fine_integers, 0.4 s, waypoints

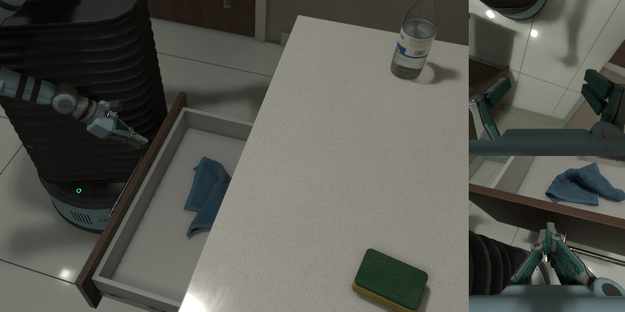R 187 -252 95, 70 -6 -72, -10 -100 -1, 0. L 454 212 228, 0 0 -100, 0 100 0, 120. Camera 422 -1152 1167, 2 61 -79, 100 -6 -2
18728,-25162,9466,28838,-1455,11743,0,45389,21188,22839,-1,-31412,-1,11999

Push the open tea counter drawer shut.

18669,-25038,8422,29009,-1102,11654,7,45369,21182,22854,0,-31414,-2,12000
